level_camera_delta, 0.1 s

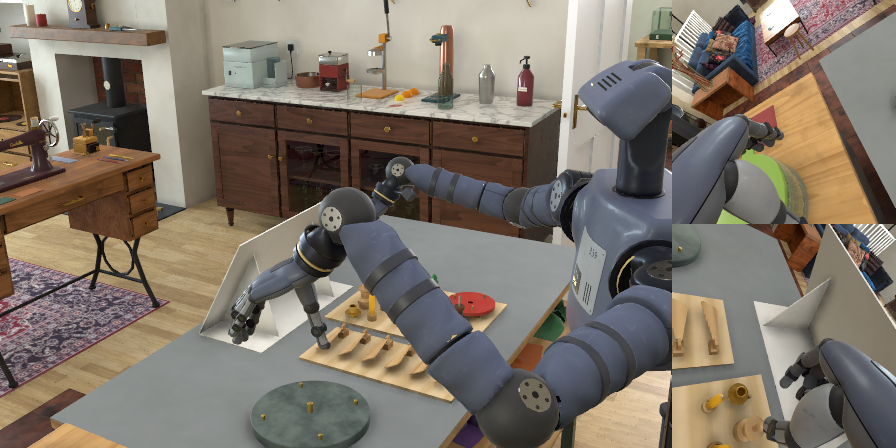R 46 762 1848, 0 100 -1, -95 0 -30, 21, tips 15 22 124, 15 72 125, 6 44 74, -10 40 66, -21 39 60. L -89 539 1011, 0 100 0, 94 0 -35, 96, tips 15 12 123, 21 -106 124, 4 -106 125, -13 -107 122, -28 -104 102. Base. Camera 930, -1 35 94, 100 3 0

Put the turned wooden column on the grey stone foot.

R499532519500497500501t500500500i501500500m499500501r500500499l500500500 L500500500
